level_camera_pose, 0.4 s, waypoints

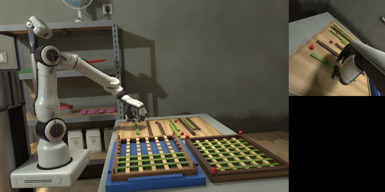R -71 371 1414, 1 100 -2, 100 -1 6, 5, tips 24 48 154, 25 86 157, 9 62 105, -14 57 94, -30 56 84. Base. Camera 1171, -1 14 99, 100 6 0
R482593604501600498600499506005t500500500i500500500m500500500r500500500l500500500 B500500500

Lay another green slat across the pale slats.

R483600603500600500600500507005t500501500i500499500
